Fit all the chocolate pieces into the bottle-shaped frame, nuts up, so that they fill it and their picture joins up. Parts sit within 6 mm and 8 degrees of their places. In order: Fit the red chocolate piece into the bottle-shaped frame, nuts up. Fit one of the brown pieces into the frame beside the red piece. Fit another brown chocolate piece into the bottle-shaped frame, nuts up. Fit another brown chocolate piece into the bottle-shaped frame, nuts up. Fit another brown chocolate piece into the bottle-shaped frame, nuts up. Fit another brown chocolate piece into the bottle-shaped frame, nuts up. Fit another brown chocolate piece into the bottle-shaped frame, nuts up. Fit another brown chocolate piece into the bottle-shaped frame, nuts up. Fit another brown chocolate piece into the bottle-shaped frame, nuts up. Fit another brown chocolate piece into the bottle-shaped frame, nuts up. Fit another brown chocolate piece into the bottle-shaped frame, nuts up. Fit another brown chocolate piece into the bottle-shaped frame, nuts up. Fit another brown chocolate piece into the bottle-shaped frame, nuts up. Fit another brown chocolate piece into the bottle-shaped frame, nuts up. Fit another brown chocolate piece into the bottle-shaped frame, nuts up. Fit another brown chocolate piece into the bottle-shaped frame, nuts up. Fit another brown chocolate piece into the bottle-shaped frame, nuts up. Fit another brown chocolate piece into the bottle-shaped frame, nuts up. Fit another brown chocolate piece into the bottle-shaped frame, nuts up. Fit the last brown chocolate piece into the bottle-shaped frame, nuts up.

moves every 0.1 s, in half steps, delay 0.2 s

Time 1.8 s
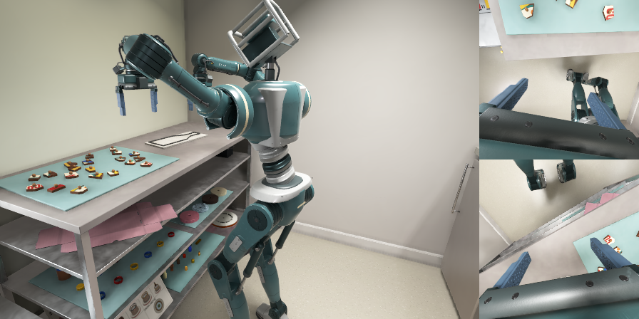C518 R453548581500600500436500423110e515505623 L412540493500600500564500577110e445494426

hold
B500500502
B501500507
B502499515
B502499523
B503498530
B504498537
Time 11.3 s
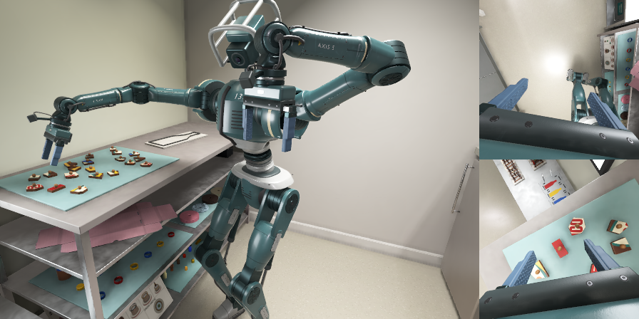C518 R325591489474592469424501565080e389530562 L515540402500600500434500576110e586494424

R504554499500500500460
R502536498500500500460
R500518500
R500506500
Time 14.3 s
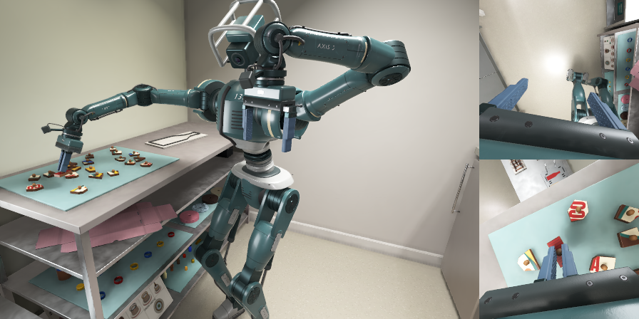C518 R332597501477591466417500556011e391532577 L515540402500600500434500576110e586494424

R543496602500474498500
R543496604500472500500
R543496604500472500500
R543496604500474498500
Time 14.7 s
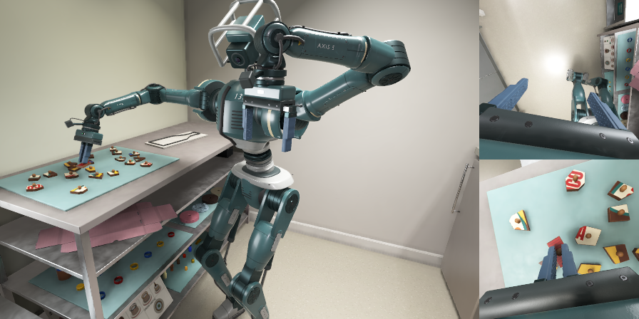C518 R342596523484591462408500539011e400533599 L515540402500600500434500576110e586494424

R543498604500474498500
R545498605500472498500
R545498605500472500500
R543498604500474500500
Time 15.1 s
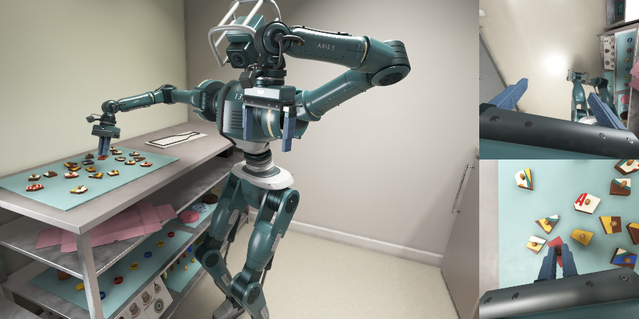C518 R351595545492591460402500520011e413535615 L515540402500600500434500576110e586494424

R543500604500474498500e564514547
R543500604500472498500e559516540
R543502604500472500500e560516536
R545502605500472500500e559510532
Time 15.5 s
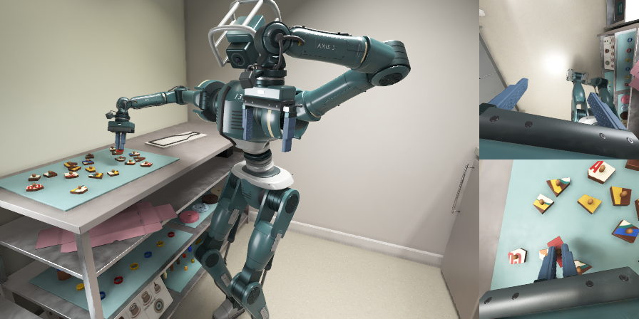C518 R361595567500591459400500500011e427538626 L515540402500600500434500576110e586494424

R545502605500472500500e556508527
R543502604502474498500e551504522
R543504604502474498500e542508516
R543504604500472500500
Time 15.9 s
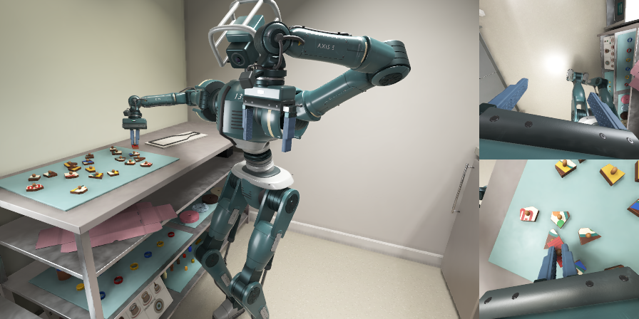C518 R371595590508591460402500480011e439540632 L515540402500600500434500576110e586494424

R545504605500472500500
R545504605500472500500
R543504604500472500500e525500507
R543506604502472498500e522502504
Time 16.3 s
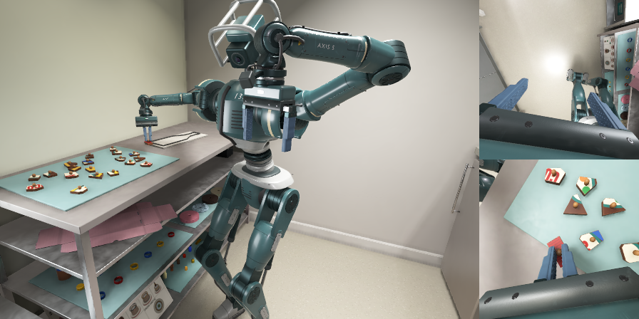C518 R381596612516591462408500461011e447540634 L515540402500600500434500576110e586494424

R543508602502474498500
R539506593500476500500
R533504578500480500500
R522502553500486500500e502482500
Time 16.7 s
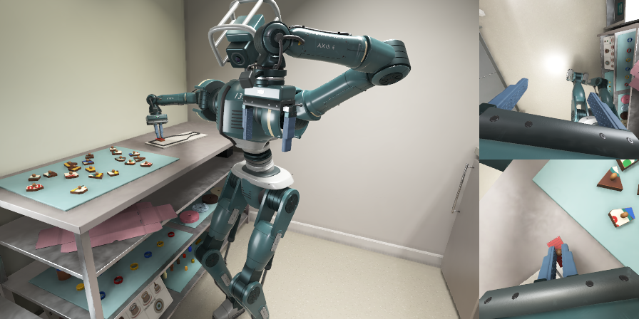C518 R390598633523591466417500444011e450539635 L515540402500600500434500576110e586494424

R512502531502490500500e496482501
R504500513e498490500
R501500504e500498500
Re500498500
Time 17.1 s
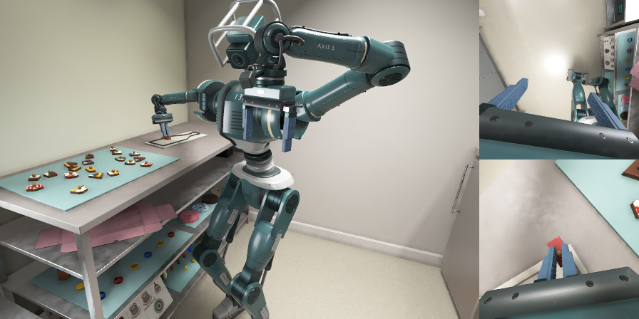C518 R393598641525591468422500438011e450536635 L515540402500600500434500576110e586494424

hold
hold
B495497500
B487493500
B478487500
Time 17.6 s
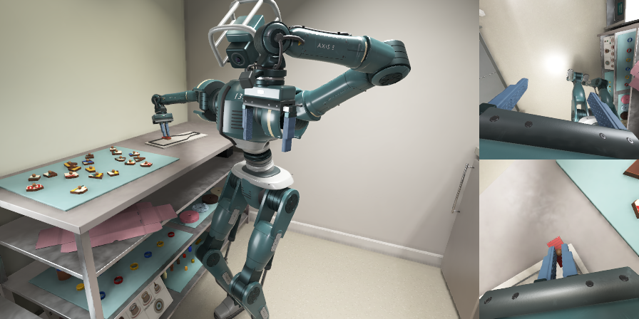C518 R393598641525591468422500438011e450536636 L515540402500600500434500576110e587494425

B469482500
B461477500
B454474500
B448471500
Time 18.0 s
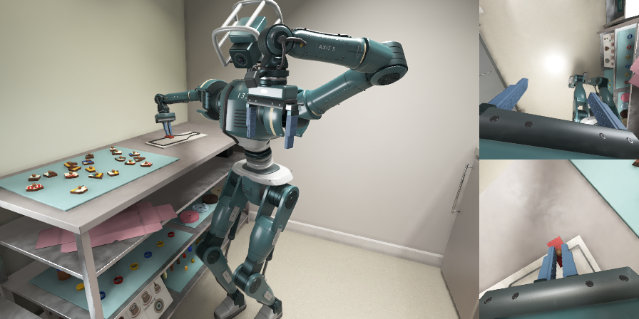C518 R397598653525591468422500438011e455536649 L519540413500600501434500576110e591494438

B444468500
B442466500
B441466499
B441466499
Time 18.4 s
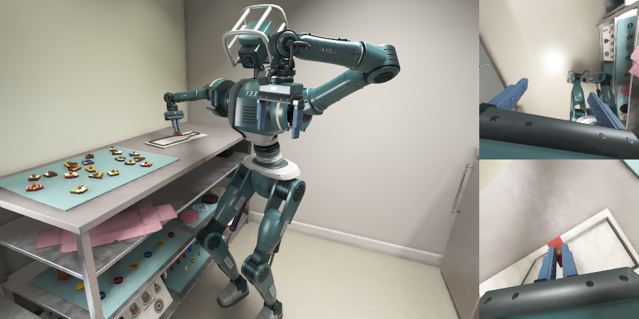C518 R406598677525591468422500438011e464536675 L528540438500600500434500576110e600494463

B442467500
B445469500
B450472500
B457475500
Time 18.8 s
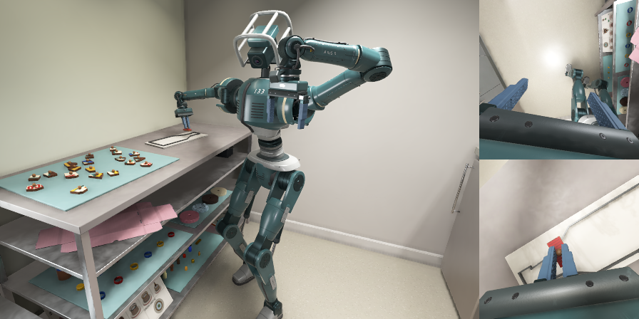C518 R416598705525591468421500438011e473536702 L537540466500600500435500576110e609494490

B464479500
B472483500
B480489500
B490494500
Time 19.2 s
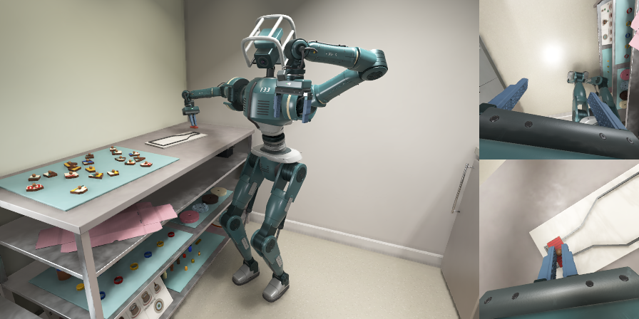C518 R422598725525591468421500438011e480536720 L544539485500600500435500576110e615494508

hold
hold
hold
hold
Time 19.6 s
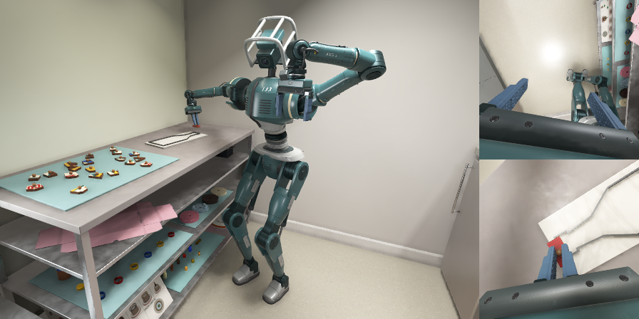C518 R424598729525591468421500438011e480536722 L545540489500600500435500576110e616494511

hold
hold
hold
R496516487
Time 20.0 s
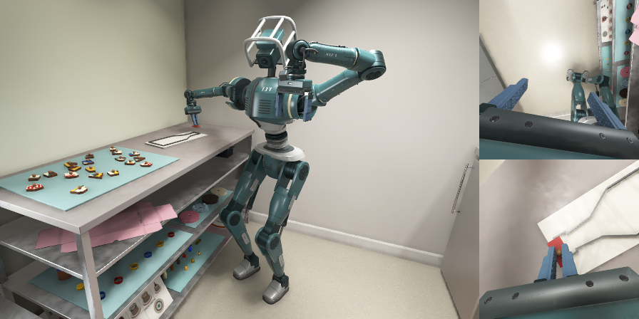C518 R424598728525591468421500438011e480536722 L545540489500600500435500576110e616494511

R493530476
R494534480
R498530491
R500522498
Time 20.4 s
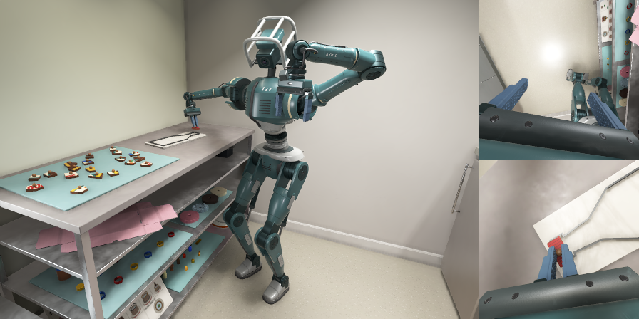C518 R423603725525591468421500438011e480537722 L545540489500600500435500576110e616494511

R500512500
R500506502
hold
R500500500
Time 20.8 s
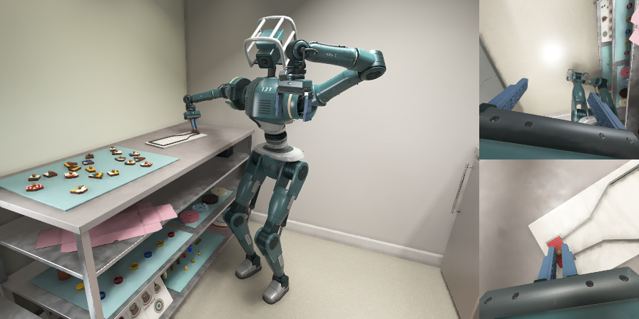C518 R423606725525591468421500438011e479538722 L545540489500600500435500576110e616494511

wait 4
R500502500
hold
R500504500
R500506500
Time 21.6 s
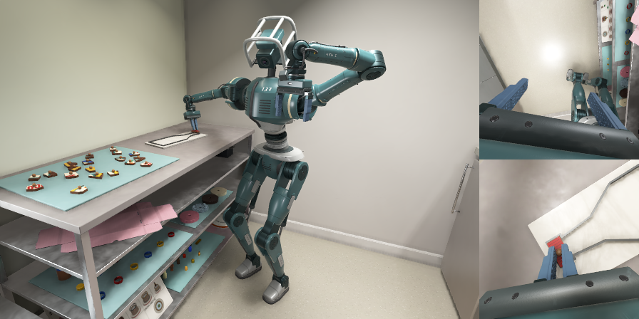C518 R423607725525591468421500438011e479538722 L545540489500600500435500576110e616494511

R500508500
R500510500500502500500
R500508500
R500506500
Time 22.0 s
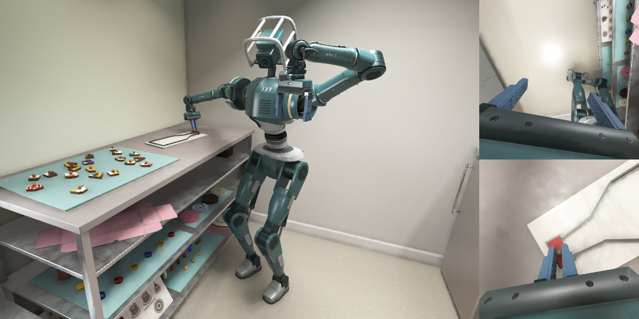C518 R423608725525591468421500438011e479539722 L545540489500600500435500576110e616494511

R500504500
hold
R500502500
hold
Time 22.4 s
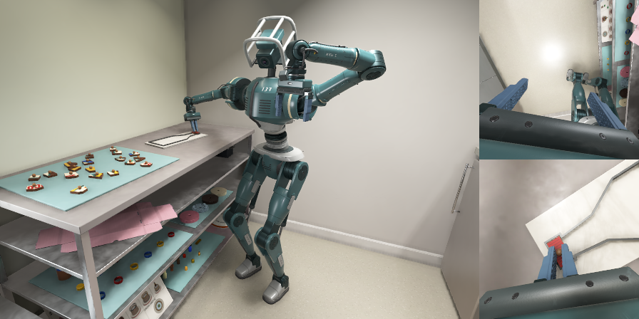C518 R423609725525591468421500439011e479539722 L545540489500600500435500576110e616494511

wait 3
R500502500
hold
R500504500
R500500500
hold
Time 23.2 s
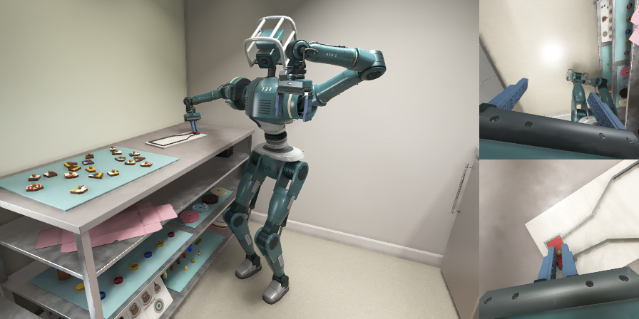C518 R423610725525591468421500439011e478539722 L545540489500600500435500576110e616494511

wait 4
R500500500500500500511
hold
hold
hold
R500494500
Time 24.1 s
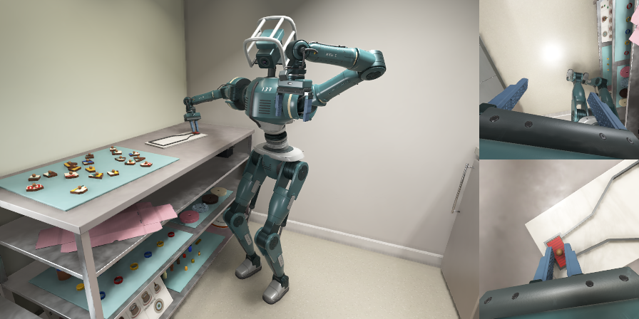C518 R423610725525591468421500439022e478539722 L545540489500600500435500576110e616494511

R498484500
R498474498500502500500
R496466491500504500500
R487468481500510500500
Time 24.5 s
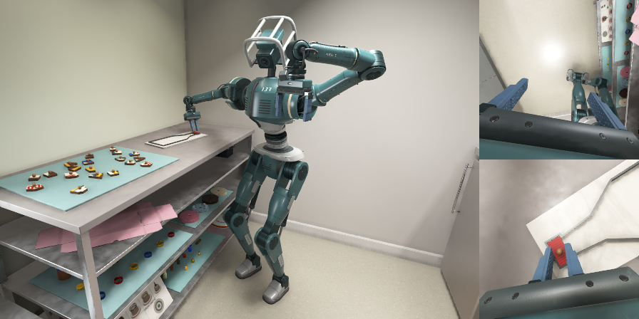C518 R422607725525591468421500439022e479538722 L545540489500600500435500576110e616494511

R474478464500518500500
R461488448500526500500
R454492434500532500500e484506497
R449494427500536500500e487508495
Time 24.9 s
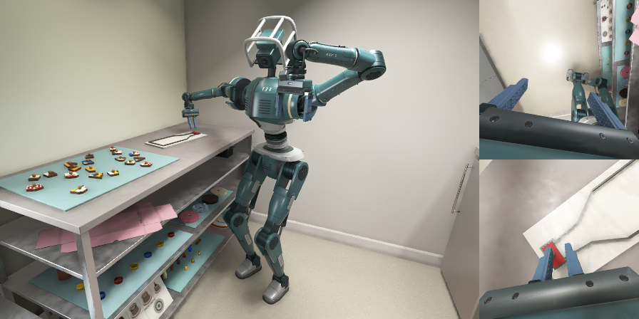C518 R417601718520591465414500450022e478537722 L545540489500600500435500576110e616494511

R446494424500538500500e481508494
R446494424498540500500
R447496426498538500500
R447496426500538502500
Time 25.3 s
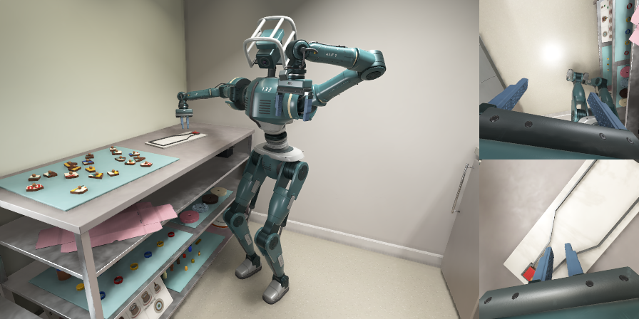C518 R406600702511591461403501475022e474538721 L545540489500600500435500576110e616494511

R445496426500538502500
R448496424500538500500
R446498424500540500500e466504485
R447498426500540500500
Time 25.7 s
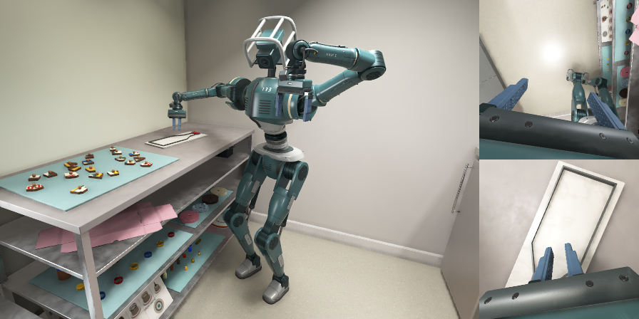C518 R394599686499591459400500503022e468537719 L545540489500600500435500576110e616494511

R445498426500538502500
R448500424500538500500
R448502424500538500500
R448502424500538500500
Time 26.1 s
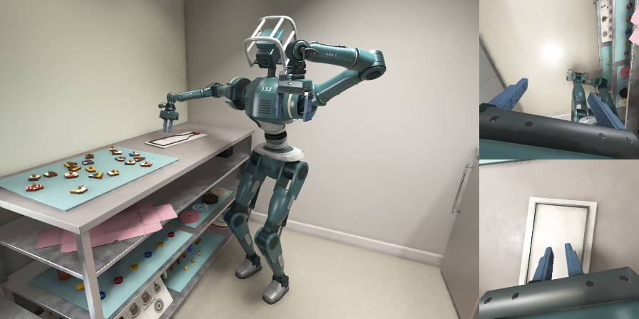C518 R383599670488591461405501531022e460536715 L545540489500600500435500576110e616494511

R447502426500540502500
R445502426500540502500
R447504426500538500500
R448504424500538500500
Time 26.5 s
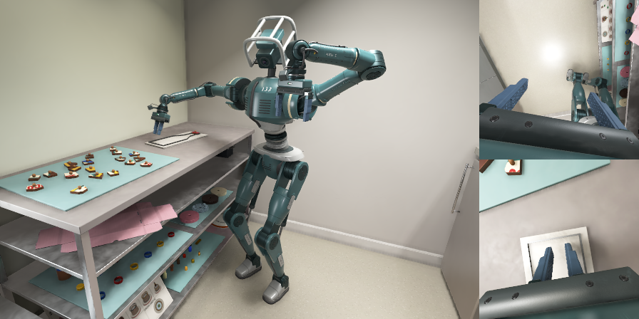C518 R371600655477591466417500556022e449535708 L545540489500600500435500576110e616494511

R445504426500538500500
R447506426500540500500
R448506424500540500500
R451504429500536502500e451496427 Le498500500
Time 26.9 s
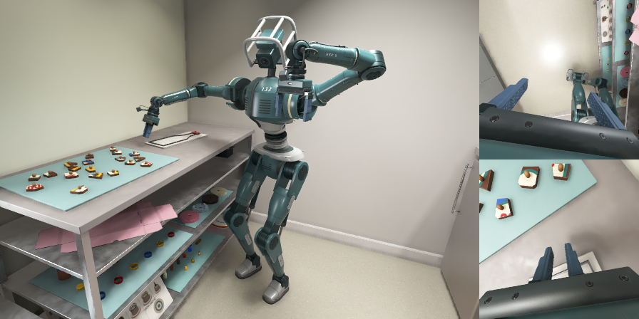C518 R359601639470592474436501577022e436535696 L545540489500600500435500576110e616494511

R455504438500532502500
R465502452500526502500
R480504469500516500500
R489502486500508500500
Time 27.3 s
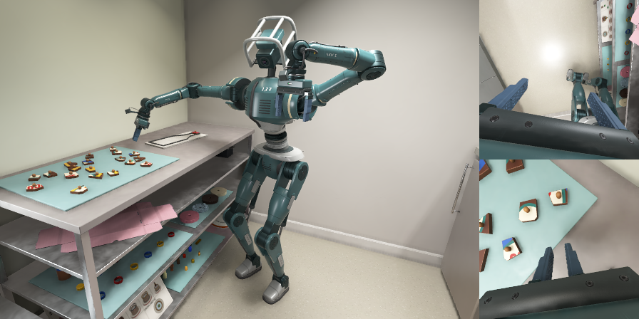C518 R350602626464591482456501590022e427535681 L545540489500600500435500576110e616494511

R495500495500504500500
hold
hold
B502501500
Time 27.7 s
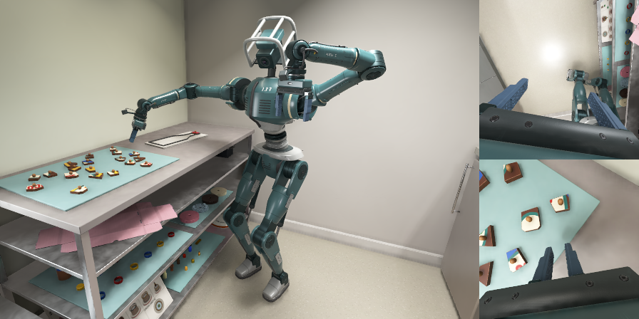C518 R348602624463592483460501592022e426535678 L545540489500600500435500576110e616494511

B508504500
B517509500
B527514500
B536518500
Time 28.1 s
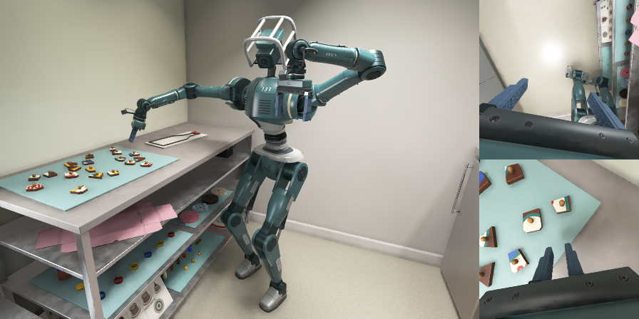C518 R347602621463591483460501591022e425535675 L544539486500600500435500576110e615494507

B544522500
B550525500
B555528500
B559530500
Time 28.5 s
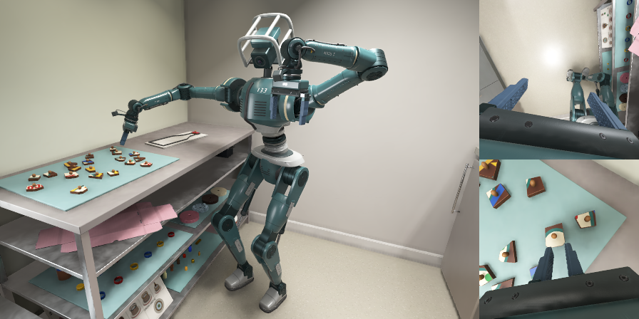C518 R339602602463591483460501591022e417535657 L536539467500600500435500576110e607494489

B561531500
B561531500
B559530500
B556529500
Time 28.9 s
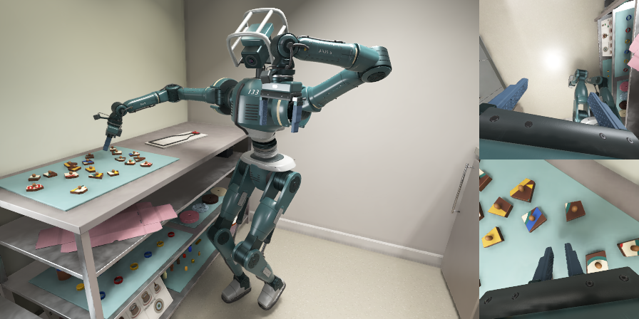C518 R328602575463592483460501591022e406535630 L525540440500600500435500576110e596494462

B552526500
B546523500
B539520500
B531516500
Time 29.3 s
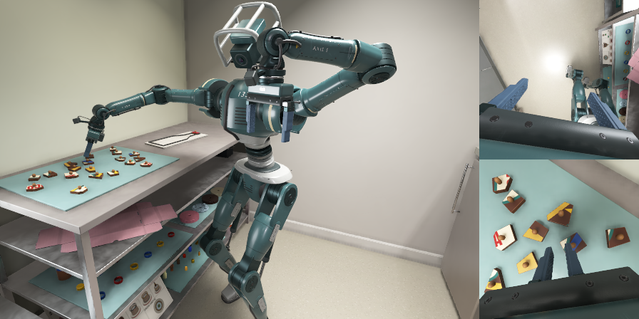C518 R319602551463592483460500591022e397535606 L516540416500600501435500576110e587494439

B522511500
B512506500
hold
hold
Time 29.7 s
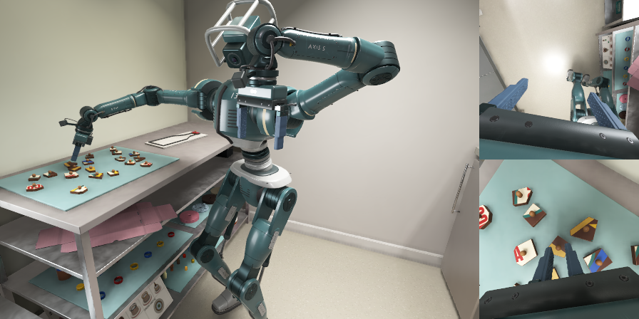C518 R314602540464592483460500591022e392535596 L511540406500600501435500576110e583494428

hold
hold
hold
hold
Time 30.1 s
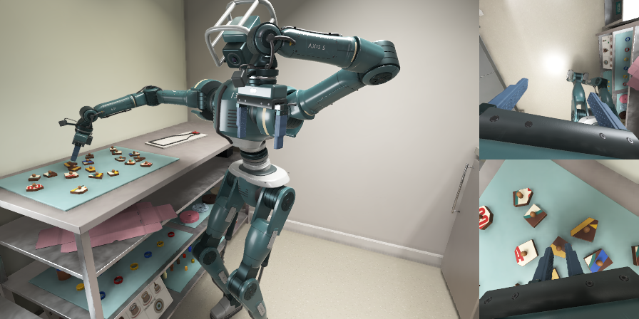C518 R315602541463592483460501591022e392535596 L512540406500600500435500576110e583494428

hold
R496514497
R495528493
R497536495
R498534498
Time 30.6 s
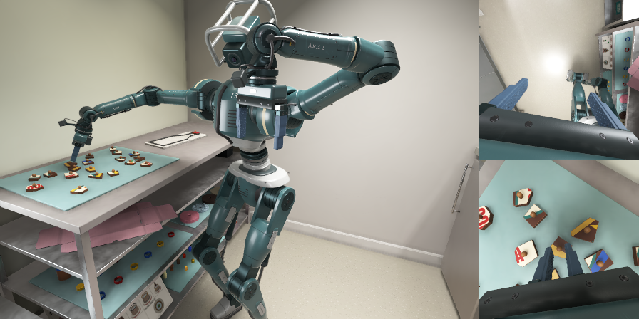C518 R314604541463592483460501591022e392536594 L512540406500600500435500576110e583494428

R500524500
R500512500
hold
hold
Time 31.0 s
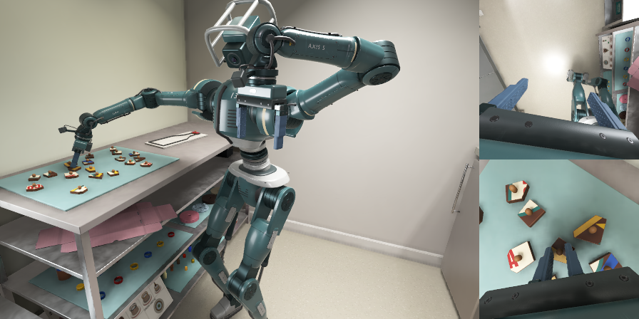C518 R314610540463592483460501591022e391538593 L511540406500600500435500576110e583494428

R500500500500500500488
hold
hold
hold
